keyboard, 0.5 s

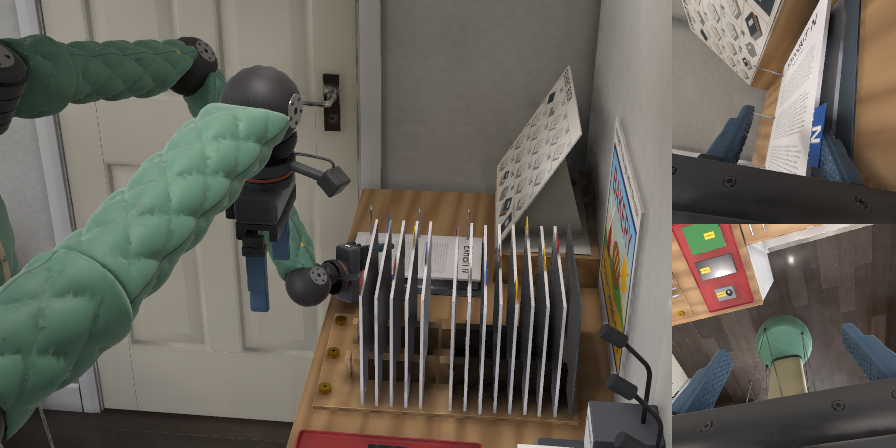R -90 593 1034, 0 100 0, -15 0 -99, 110. L 80 1027 1829, 75 15 64, -3 98 -20, 59. Base. Camera 1081, -1 46 89, 100 2 0

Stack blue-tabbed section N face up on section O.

L> a14 s10 k3
